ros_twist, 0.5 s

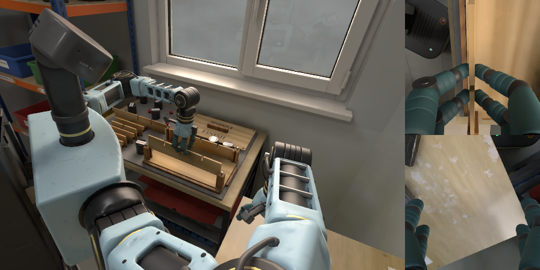R 364 -304 206, 0 0 -100, 0 100 0, 112, tips 19 -66 131, 19 66 131, -19 66 131, -19 -66 131. L 399 145 140, -5 2 -100, 87 49 -3, 0, tips 19 7 130, 19 -8 131, -19 -8 131, -19 7 130. Base. Camera 35 -483 700, 49 67 -56, 83 -55 6

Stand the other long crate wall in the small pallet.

right_twist: {linear: {x: 0.000, y: 0.000, z: 0.000}, angular: {x: 0.00, y: 0.00, z: 0.00}}
right_gripper: {position: 0.112}
right_thumb: {thumb_x: 0.000, thumb_y: 0.000, thumb_z: 0.000}
right_index: {index_x: 0.000, index_y: 0.000, index_z: 0.000}
right_middle: {middle_x: 0.000, middle_y: 0.000, middle_z: 0.000}
right_ring: {ring_x: 0.000, ring_y: 0.000, ring_z: 0.000}
left_twist: {linear: {x: -0.004, y: 0.004, z: -0.057}, angular: {x: -0.05, y: -0.03, z: 0.00}}
left_gripper: {position: 0.000}
left_thumb: {thumb_x: 0.000, thumb_y: 0.000, thumb_z: 0.000}
left_index: {index_x: 0.000, index_y: 0.000, index_z: 0.000}
left_middle: {middle_x: 0.000, middle_y: 0.000, middle_z: 0.000}
left_ring: {ring_x: 0.000, ring_y: 0.000, ring_z: 0.000}
cmd_vel: {linear: {x: 0.000, y: 0.000}, angular: {z: 0.000}}
